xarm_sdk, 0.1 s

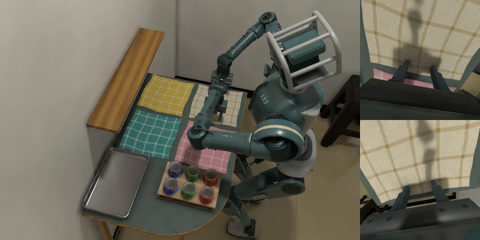R 317 -309 778, -1 -1 -100, 100 1 -1, 54. L 315 -110 779, 0 0 -100, -100 -2 0, 55. Base. Camera 239 955 2064, 14 -61 -78, -97 -26 2
right.set_servo_cartesian([317.0, -308.9, 778.2, -179.7, 0.3, 90.5])
right.set_gripper_position(420)
left.set_servo_cartesian([315.0, -109.7, 779.0, -179.8, 0.0, -88.8])
left.set_gripper_position(424)
base.move(0.0, 0.0, 0.0)

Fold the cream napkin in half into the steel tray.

right.set_servo_cartesian([317.0, -308.9, 772.2, -179.7, 0.2, 90.6])
left.set_servo_cartesian([315.0, -109.6, 773.0, -179.6, -0.4, -88.9])
